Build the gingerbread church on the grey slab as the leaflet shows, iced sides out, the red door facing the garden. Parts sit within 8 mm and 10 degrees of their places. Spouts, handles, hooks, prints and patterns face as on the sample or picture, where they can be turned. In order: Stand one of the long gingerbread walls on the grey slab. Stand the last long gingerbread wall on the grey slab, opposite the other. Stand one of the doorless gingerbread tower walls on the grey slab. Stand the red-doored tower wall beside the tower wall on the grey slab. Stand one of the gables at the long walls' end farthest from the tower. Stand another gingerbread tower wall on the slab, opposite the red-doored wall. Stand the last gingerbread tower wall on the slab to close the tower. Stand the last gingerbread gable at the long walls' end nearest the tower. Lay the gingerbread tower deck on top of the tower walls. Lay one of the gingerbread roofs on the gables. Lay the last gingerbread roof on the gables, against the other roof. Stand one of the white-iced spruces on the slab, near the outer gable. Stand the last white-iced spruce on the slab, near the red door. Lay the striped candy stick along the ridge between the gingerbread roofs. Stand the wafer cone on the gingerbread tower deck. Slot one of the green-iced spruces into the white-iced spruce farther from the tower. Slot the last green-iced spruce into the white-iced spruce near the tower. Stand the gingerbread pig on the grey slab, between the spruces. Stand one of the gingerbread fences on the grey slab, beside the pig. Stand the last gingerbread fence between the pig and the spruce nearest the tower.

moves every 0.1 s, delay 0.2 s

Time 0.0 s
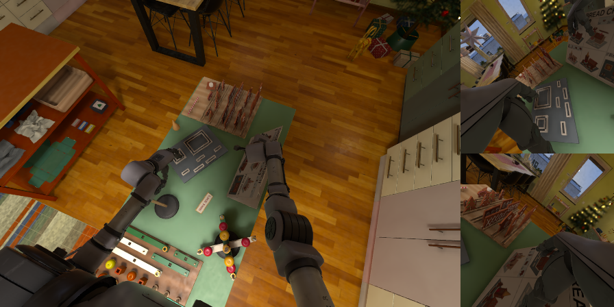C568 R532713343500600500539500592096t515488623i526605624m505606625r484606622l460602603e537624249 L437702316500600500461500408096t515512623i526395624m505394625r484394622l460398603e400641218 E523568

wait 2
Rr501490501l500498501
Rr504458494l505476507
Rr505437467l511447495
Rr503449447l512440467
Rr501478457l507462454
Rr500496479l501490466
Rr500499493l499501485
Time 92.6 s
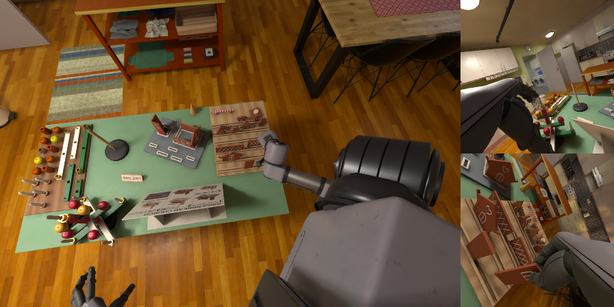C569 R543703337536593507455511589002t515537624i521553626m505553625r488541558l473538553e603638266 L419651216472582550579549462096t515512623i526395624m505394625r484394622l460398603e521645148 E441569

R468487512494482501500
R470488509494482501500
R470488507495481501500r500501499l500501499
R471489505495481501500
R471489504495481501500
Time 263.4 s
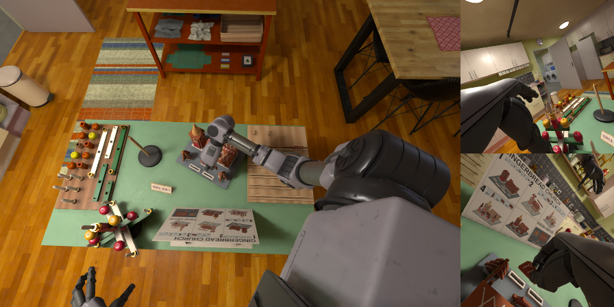C568 R481716321485599499457492410002t515539624i521557625m505555625r488543556l472540551e554650294 L423652219472582549579549463096t515512623i526395624m505394625r484394622l460398603e526646151 E441569

R492531494
R497520496
R500511498
R501505499
hold
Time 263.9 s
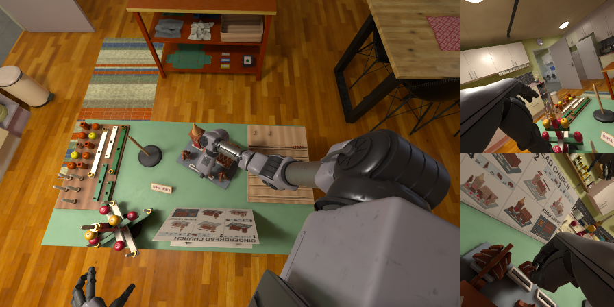C568 R474734317483599498456490411002t515539624i521557625m505555625r488543556l472540551e541648294 L423652219472582549579549463096t515512623i526395624m505394625r484394622l460398603e526646151 E441569

hold
hold
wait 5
R499500501502499499500
R499501502503497498500
R499501501503496498500
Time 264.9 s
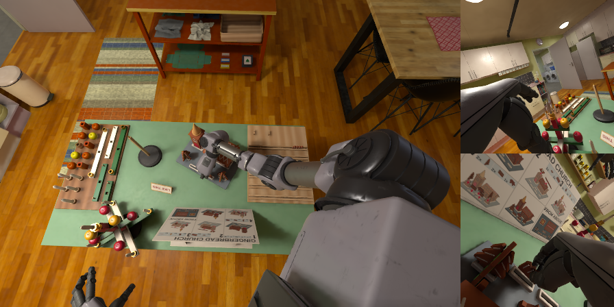C568 R475735317484599498456491411002t515539624i521557625m505555625r488543556l472540551e540648294 L423653219472582549579549463096t515512623i526395624m505394625r484394622l460398603e526646151 E441569

R500501501503496498500
R500502500
R500504500
R500505500
R500506500
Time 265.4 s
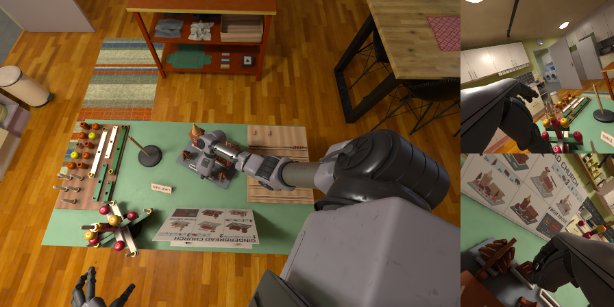C568 R475736317486599502461496408002t515539624i521557625m505555625r488543556l472540551e538648293 L423653219472582549579549463096t515512623i526395624m505394625r484394622l460398603e526646151 E441569

R499506500
R499506500
R500505500
R501504500
hold
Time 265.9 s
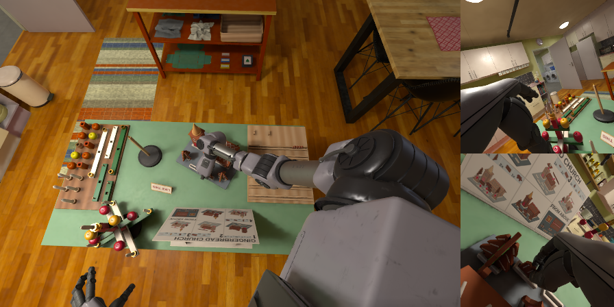C568 R474739317486599502461496408002t515539624i521557625m505555625r488543556l472540551e535647294 L423653219472582549579549463096t515512623i526395624m505394625r484394622l460398603e526646151 E441569

hold
hold
hold
hold
R500500501t500505498i500497499m500497499
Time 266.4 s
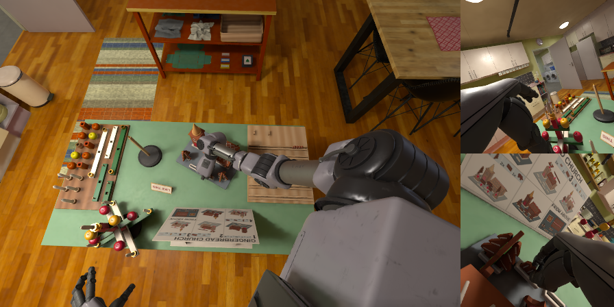C568 R475740317486599502461496408002t515539624i521557625m505555625r488543556l472540551e534646295 L423653219472582549579549463096t515512623i526395624m505394625r484394622l460398603e526646151 E441569

Rt500501500i500499500m500499500
Rt500499500i500501500m500501500
R500500501i500501500
R500497501t500499500i500501500m500501500
R500492500i500501500m500502500
R500485499t500495500i500505500m500505500
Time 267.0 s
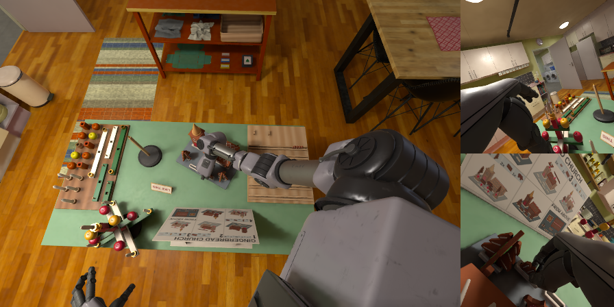C568 R475740318486599502460496408005t515537624i521558625m505556625r488543556l472540551e534646295 L423653219472582549579549463096t515512623i526395624m505394625r484394622l460398603e526646151 E441569

R502479500t500493500i501507500m500508500r500498505l500499504
R507473503500501500500r500499505l501497505
R515468504499502500500t500496500i500503500r500499505l501498506
R526463505499502500500r500499505l500499505
R536461506499501499500r500499505
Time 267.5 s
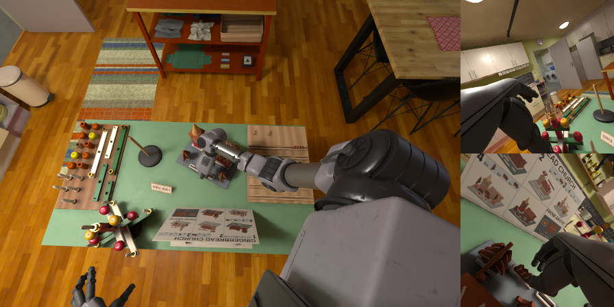C568 R475731318486599502460497408019t515531624i522564625m505564625r488541560l473539554e542649292 L423652219472582549579549463096t515512623i526395624m505394625r484394622l460398603e526646151 E441569

R543467507l500500502
R547475508499498498500
R551487510499497497500
R555497512499497497500
R557504513499498497500
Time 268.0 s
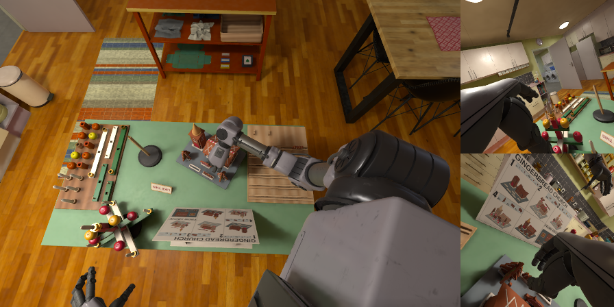C568 R494713321488599502459497409021t515529624i522565625m505565625r489540566l473538559e567650294 L423653219472582549579549463096t515512623i526395624m505394625r484394622l460398603e525646151 E441569

R555508513499498498500
R554512515500497498500
R554514516501496497500
R554515515501494497500
R553515515501493498500
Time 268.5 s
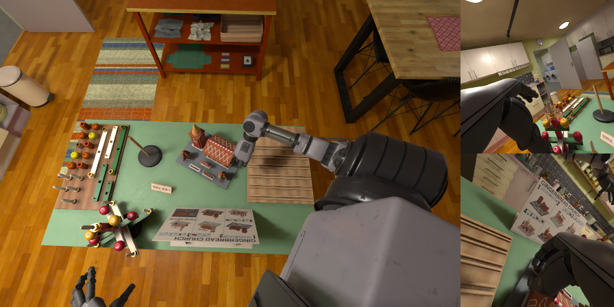C568 R523715328492600501463498407021t515529624i522565625m505565625r489540566l473538559e591640305 L423653219472582549579549463096t515512623i526395624m505394625r484394622l460398603e525646151 E441569

R552518516501492498500
R548520517500491498500
R541521516499491498500
R532518514499492498500
R521514509500494498500
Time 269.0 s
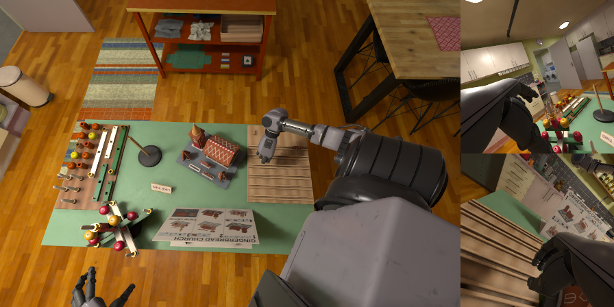C568 R551724337496600501476500403021t515529624i522565625m505565625r489540566l473538559e599632311 L423653219472582549579549463096t515512623i526395624m505394625r484394622l460398603e525646151 E441569

R513509505500497498500
hold
R502501501500499500500
hold
hold
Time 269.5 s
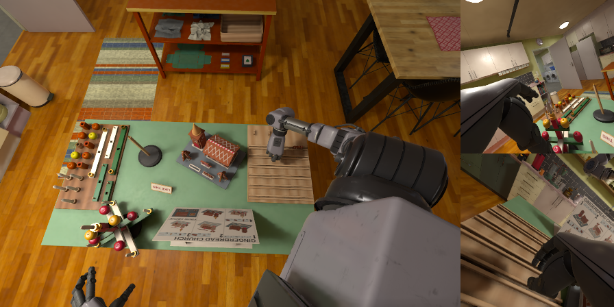C568 R561730341498600500484499401021t515529624i522565625m505565625r489540566l473538559e595634312 L423653219472582549579549463096t515512623i526395624m505394625r484394622l460398603e526646151 E441569

B499499500
B493494504
B482485510
B470475517
B462468521
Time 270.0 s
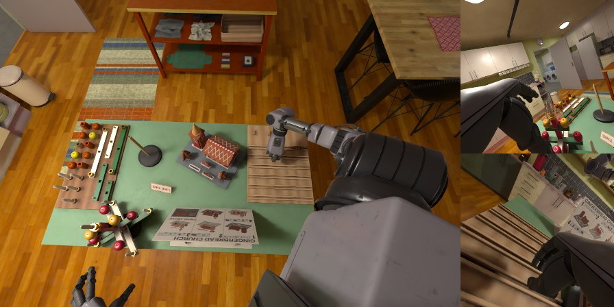C568 R561731341498600500485499401021t515529624i522565625m505565625r489540566l473538559e595634312 L424652218472582549579549463096t515512623i526395624m505394625r484394622l460398603e526646151 E441569

B458464524
B459465523
B465470520
R498500500 B474478515
B487489508
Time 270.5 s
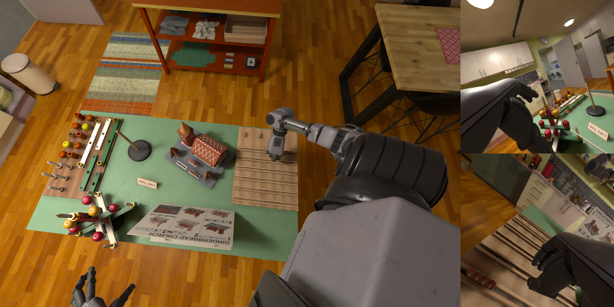C569 R560731338498600500486499401021t515529624i522565625m505565625r489540566l473538559e592634308 L423653213472582549579549464096t515512623i526395624m505394625r484394622l460398603e523646147 E441569

hold
hold
hold
hold
hold
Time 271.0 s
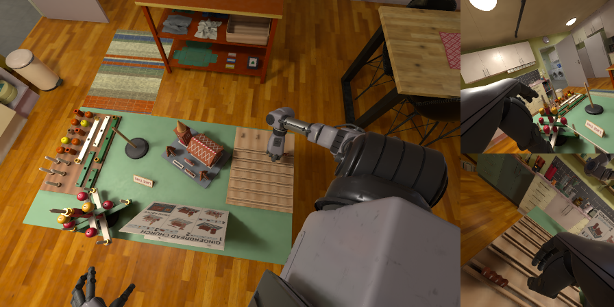C569 R558729337498600500485499401021t515529624i522565625m505565625r489540566l473538559e592632307 L420651214472582549579549463096t515512623i526395624m505394625r484394622l460398603e523644147 E441569

hold
R504500501
R508500502500499500500
R515499505500497499500
R521499507500496499500
R524499509500496499500
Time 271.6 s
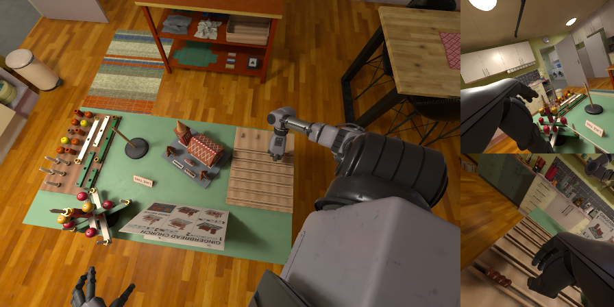C569 R560729337498600500486499401021t515529624i522565625m505565625r489540566l473538559e593632308 L420651214472582549579549463096t515512623i526395624m505394625r484394622l460398603e523644147 E441569

R524500509
R520502508
R515504506501500499500
R508506504
R503506502
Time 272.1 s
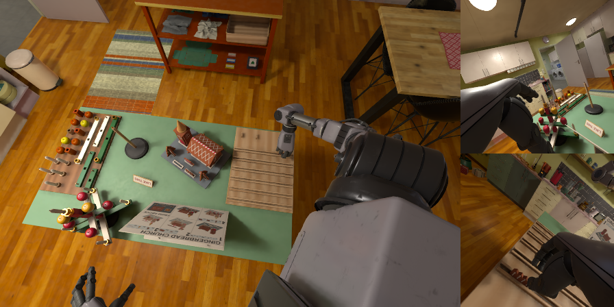C569 R572729342499600500490500400021t515529624i522565625m505565625r489540566l473538559e594629310 L420651214472582549579549463096t515512623i526395624m505394625r484394622l460398603e523644147 E441569

R500504500
hold
hold
hold
hold
R500504500
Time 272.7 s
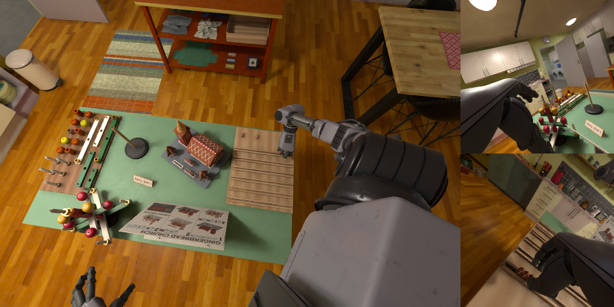C569 R573731342500600500490500400021t515529624i522565625m505565625r489540566l473538559e592630310 L420651214472582549579549463096t515512623i526395624m505394625r484394622l460398603e523644147 E441569

R500509500t500501500i500499500m500498500
R500513499499500500500m500499500
R500515499t500506499i500497500m500497499r500500499l500500499
R500513499t500502500m500497500r500500501l500500501
R500509500t500503500i500495500m500495500
R500504501t500502500i500495500m500496500r500500501l500500501
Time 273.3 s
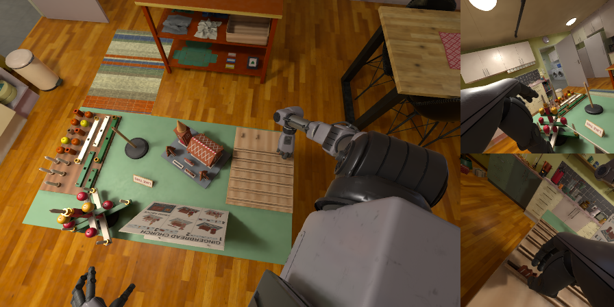C569 R573736342500600499490499400018t515531624i522564625m505563625r489540565l473538559e586633310 L420651214472582549579549463096t515512623i526395624m505394625r484394622l460398603e523644147 E441569

Rt500503500i500495500m500495500
R500500500t500503500i500495500m500495500
Rt500503500i500495500m500495500
Rt500503501i500495500m500495500
Rt499500500i500498500m500499500
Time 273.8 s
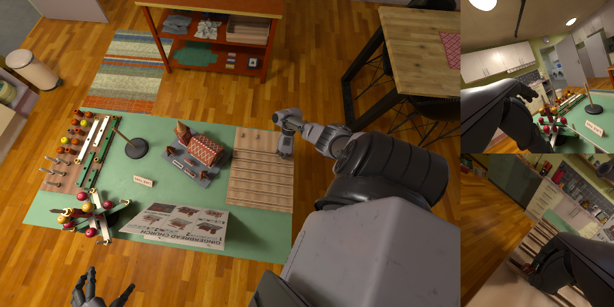C569 R573738342500600500490500400007t515535624i521557625m505556625r489540566l473538560e582635311 L420651214472582549579549463096t515512623i526395624m505394625r484394622l460398603e523644147 E441569

R500498500t500505498i500498498m500498498r500500499l500500499
R500494500t501510496i500496498m500496497r500500497l500500497
R500489500t502512496i500495498m500495497
R501484501r500500497l500500497
R500476499i499494498m500495498r500500497l500500498
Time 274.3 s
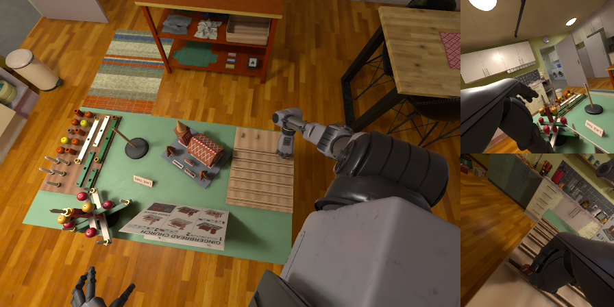C569 R573737342500600500490500400003t515536624i521555625m505554625r489540565l473538559e584634310 L420651214472582549579549463096t515512623i526395624m505394625r484394622l460398603e523644147 E441569

R500468497499500500500t501510497l500500498
R499460494498500500500r500500497l500500498
R497455492497500499500
R496452492496500499500r500501497l500501498
R495452493496499500500
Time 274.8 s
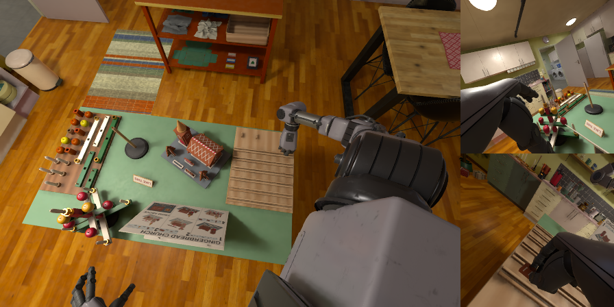C569 R573723341501600499490499400002t515537624i521555625m505554625r489540561l473538555e600624312 L420651214472582549579549463096t515512623i526395624m505394625r484394622l460398603e523644146 E441569

R496460496496498500500
R496467497496498500500r500501498l500501498
R496478498497499500500
R497487498
R499494499
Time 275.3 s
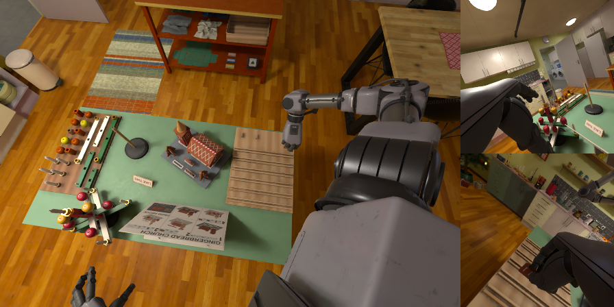C569 R571701337503600493493494400002t515537624i521555625m505554625r488542557l473539553e610599325 L420651214472582549579549463096t515512623i526395624m505394625r484394622l460398603e523644146 E441569

R500498500
hold
hold
B501501501
B507505507
B518513518
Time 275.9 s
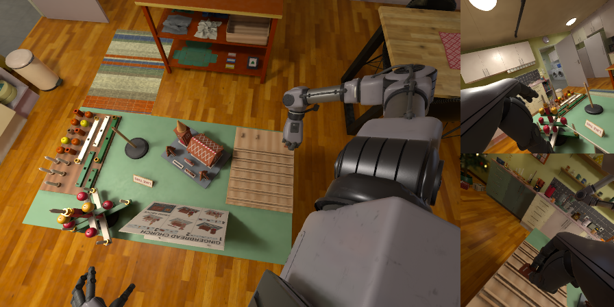C569 R570697337502600492493492401002t515537624i521555625m505554625r488542556l472539551e609594328 L420651214472582549579549463096t515512623i526395624m505394625r484394622l460398603e523644147 E441569

B530522532
B540530542
B546535549
B547536550
B544534548
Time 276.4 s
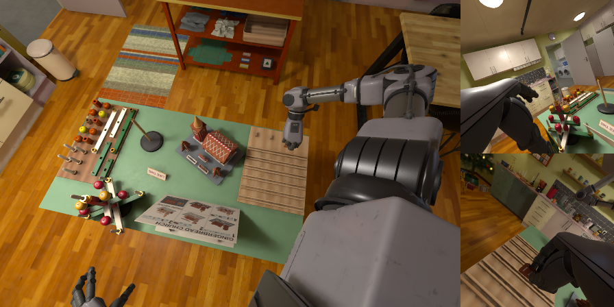C568 R565698339503600492495492400002t515537624i521555625m505554625r488542556l472539551e604594331 L417651215471582549579549464096t515512623i526395624m505394625r484394622l460398603e521644149 E441569

B538529541
B528521530
B515511516
hold
hold
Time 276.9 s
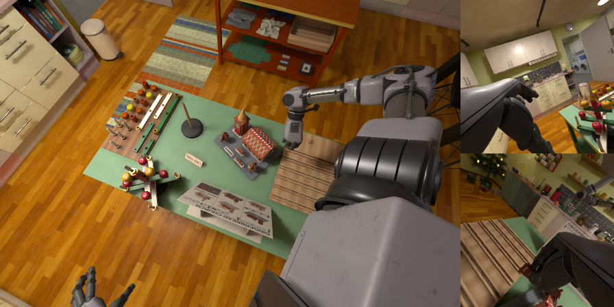C569 R566699338502600492493492401002t515537624i521555625m505554625r488542556l472539551e605595330 L415652216472582550579549463096t515512623i526395624m505394625r484394622l460398603e518645148 E441569

hold
hold
hold
hold
R499500501500502500500
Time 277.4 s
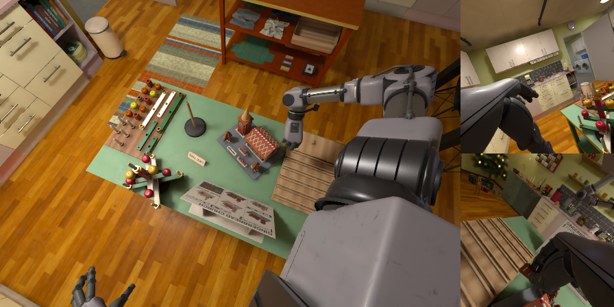C569 R574696340502600492493492401002t515537624i521555625m505554625r488542556l472539551e613593331 L424649218472582549579549462096t515512623i526395624m505394625r484394622l460398603e526643150 E441569

R498500502500504500500
R497499505500508500500
R495499507500511500500
R493498510500515500500
R490499512500518500500
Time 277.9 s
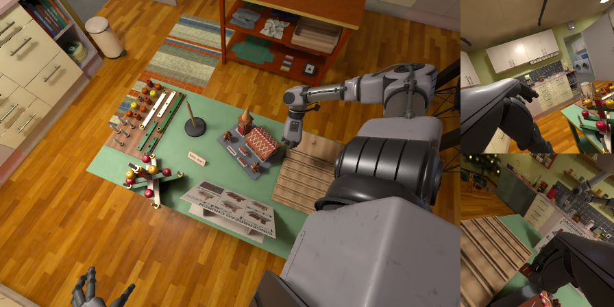C569 R573696341502600492485492401002t515537624i521555625m505554625r488542556l472539551e613592332 L424649218472582549579549462096t515512623i526395624m505394625r484394622l460398603e526643150 E441569

R488499514500519500500
R485499515500519499500
R483499516501520499500
R482499515501519499500
R480500514501519499500
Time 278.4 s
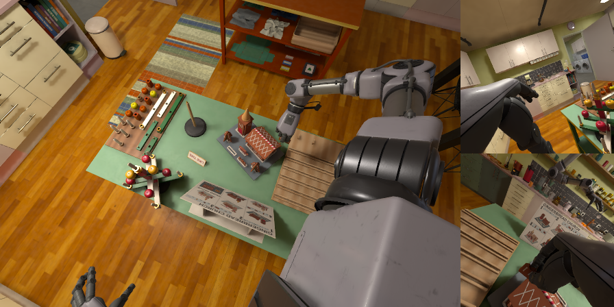C569 R567695348500600492454493412002t515537624i521555625m505554625r488542556l472539551e611591334 L424649218472582549579549462096t515512623i526395624m505394625r484394622l460398603e526643150 E441569

R476501514501519498500
R474502512501519498500
R472503511501520498500
R472503510501520497500
R472503509501519497500
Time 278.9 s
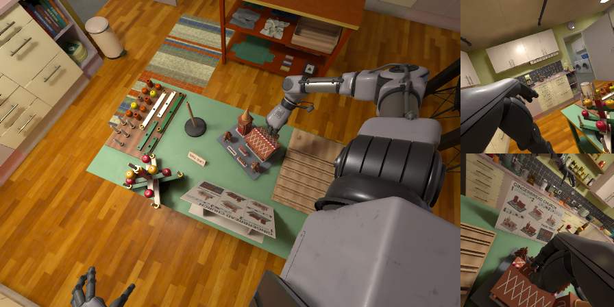C569 R555695355501600493426496433002t515537624i521555625m505554625r488542556l472539551e610594333 L424649218472582549579549462096t515512623i526395624m505394625r484394622l460398603e526643150 E441569

R472503509502519497500
R472503508502519497500
R474503506502519497500
R475502506502519497500
R477500506501519497500
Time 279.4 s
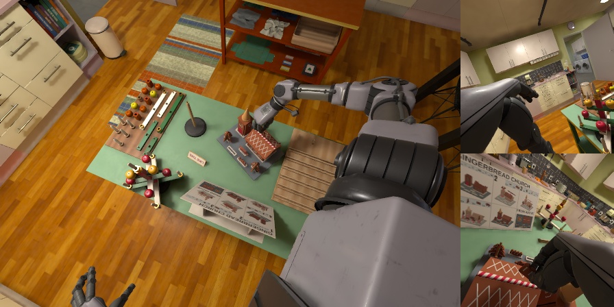C569 R541697360505600494407502463002t515537624i521555625m505554625r488542556l472539551e609602330 L424649218472582549579549462096t515512623i526395624m505394625r484394622l460398603e526643150 E441569

R478499505501520498500
R480498504502520499500
R482497503502519499500
R484495502502519499500
R486494501501520499500
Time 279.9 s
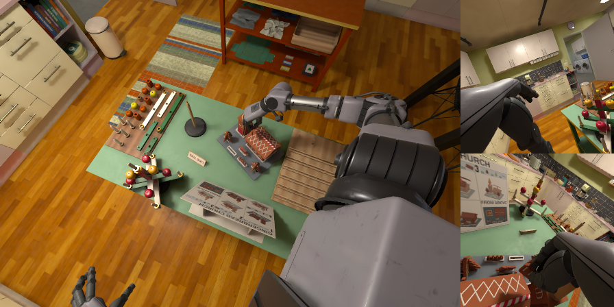C569 R529697363507600494400507497002t515537624i521555625m505554625r488542556l472539551e608611324 L424649218472582549579549462096t515512623i526395624m505394625r484394622l460398603e526643150 E441569

R489494499501520498500
R492493499502520498500
R494493498502519499500
R496493498502519499500
R497494498502520499500
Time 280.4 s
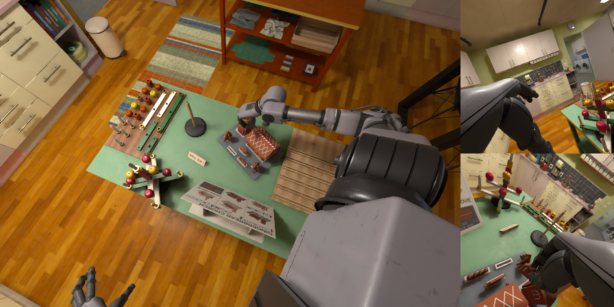C569 R523693363507600494406509532002t515537624i521555625m505554625r488542556l472539551e608617318 L424649218472582549579549462096t515512623i526395624m505394625r484394622l460398603e526643150 E441569

R498494497503520500500
R498495497503519500500
R499496497502519500500
R498498497502519500500
R499500496502519500500
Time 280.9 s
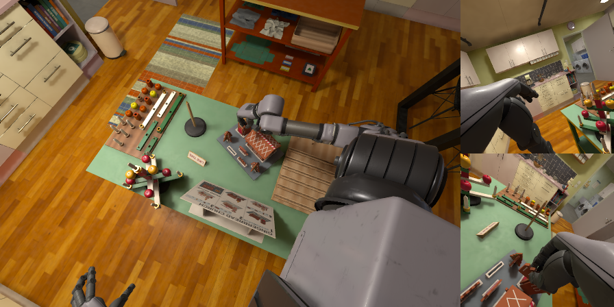C569 R522690362506600495423508563002t515537624i521555625m505554625r488542556l472539551e608623310 L424649218472582549579549462096t515512623i526395624m505394625r484394622l460398603e526643150 E441569

R498502495501520500500
R498503496501520500500
R498506496501519499500
R498508495501519499500
R497510494501520499500
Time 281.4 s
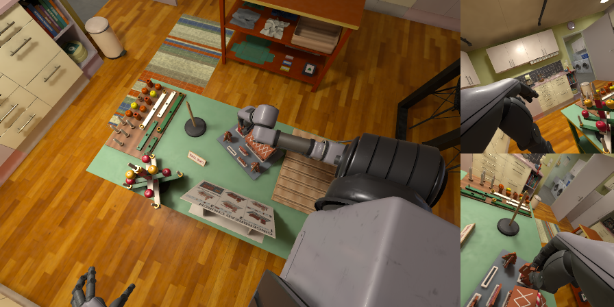C569 R521690360504600496450506586002t515537624i521555625m505554625r488542556l472539551e602633299 L424649218472582549579549462096t515512623i526395624m505394625r484394622l460398603e526643150 E441569

R497511495501519499500t500510497i499493497r500501499l500501500
R496513495502519498500
R495515495503519498500
R493517495503519499500
R492519495503519499500
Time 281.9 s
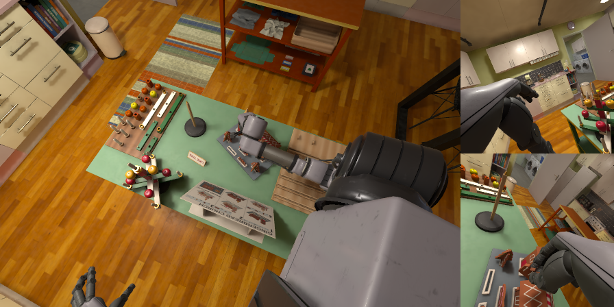C569 R520696357505600496483504598002t515537624i521554625m505554625r488543555l472540551e589643286 L424649218472582549579549462096t515512623i526395624m505394625r484394622l460398603e526643150 E441569

R491520495503519498500
R489522494503519499500
R487524494503520499500
R487524494503519500500
R486525495503519500500
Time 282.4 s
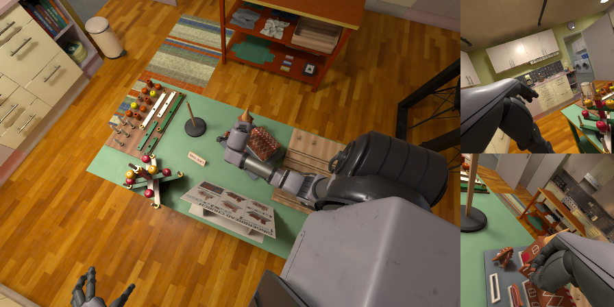C569 R515707354506600500518499598002t515537624i521554625m505554625r488543555l472540551e571649277 L424649218472582549579549462096t515512623i526395624m505394625r484394622l460398603e526643150 E441569

R488525495502519500500
R489524496502519501500
R490524497502519501500
R492523497503519500500
R494521497503518500500
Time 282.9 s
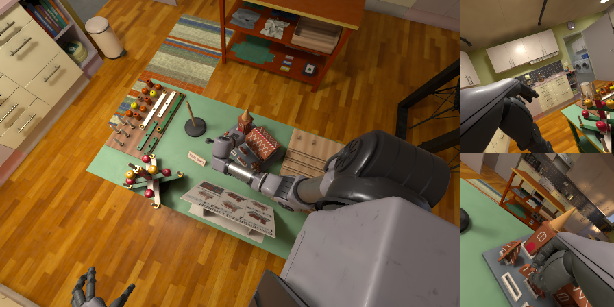C569 R508720352505600502551495586002t515537624i521554625m505554625r488543555l472540551e553650277 L424649218472582549579549462096t515512623i526395624m505394625r484394622l460398603e526643150 E441569

R497518498503515500500
R499515499503512500500
R499512499502507500500
R500508499501504500500t502511496
R501505500
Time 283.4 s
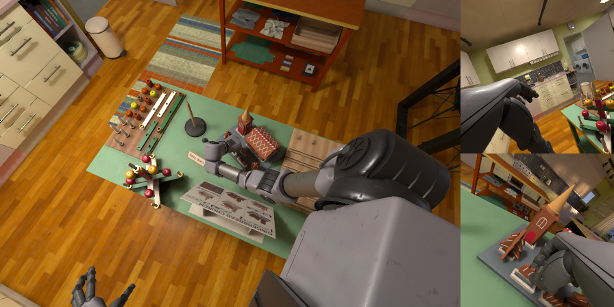C569 R506730351507600506572491568002t515537624i521554625m505554625r488543555l472540551e539647282 L424649218472582549579549462096t515512623i526395624m505394625r484394622l460398603e526643150 E441569

hold
hold
hold
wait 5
R500500501498499501500
R501501501497499502500
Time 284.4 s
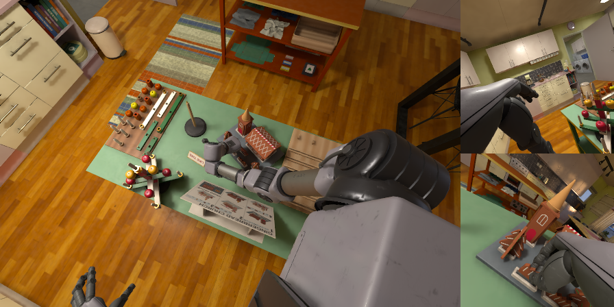C569 R506732351507600506574491567002t515537624i521554625m505554625r488543555l472540551e537646283 L424649218472582549579549462096t515512623i526395624m505394625r484394622l460398603e526643150 E441569

R502501502497499502500
R502501501497500502500
R501502501
R501504501
R500505500
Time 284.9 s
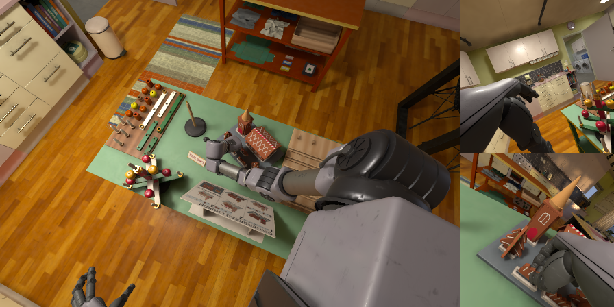C569 R507732351504600501573496568002t515537624i521554625m505554625r488543555l472540551e539647284 L424649218472582549579549462096t515512623i526395624m505394625r484394622l460398603e526643150 E441569

R500505500
R500506500
R500507500
R500506500
R500504500
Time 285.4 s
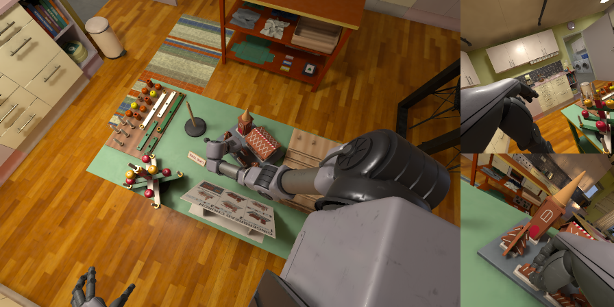C569 R507735352504600501573496568002t515537624i521554625m505554625r488543555l472540551e537646285 L424649218472582549579549462096t515512623i526395624m505394625r484394622l460398603e526643150 E441569

hold
hold
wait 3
Rt501505498i500497499m500497499
R499500499t499500500i500499500m500499500
Rt500499500i500501500m500501500
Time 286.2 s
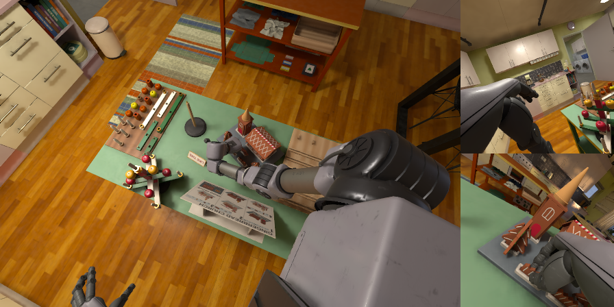C569 R507737352504600501573496568002t515537624i521554625m505554625r488543555l472540551e536646286 L424649218472582549579549462096t515512623i526395624m505394625r484394622l460398603e526643150 E441569

hold
R500497500t500499500i500501500m500501500
R500492500i500502500m500502500
R500485500t500495500i501505500m500505500r500500501
R501480499500499500500t500493500i501508500m500509500r500498505l500499504
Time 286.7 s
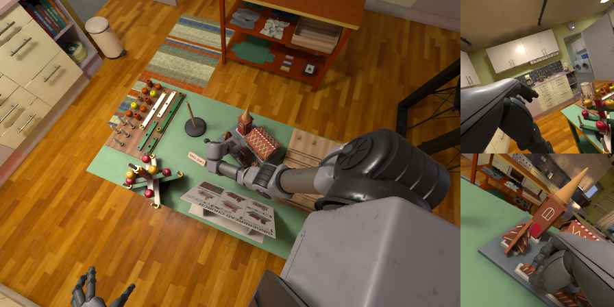C569 R507736351504600501573496568006t515535624i521556625m505555625r488543555l472540551e536646286 L424649218472582549579549462096t515512623i526395624m505394625r484394622l460398603e526643150 E441569

R501478497499497499500r500499505
R502476494497495497500t500498500r500499505l500499504
R502471490495492495500i500502500r500499505l500499504
R502465486493489494500t500499500i500502500m500502500r500499505l500499504
R503462485492487493500t500496500i500505500m500505500r500499504l500499503
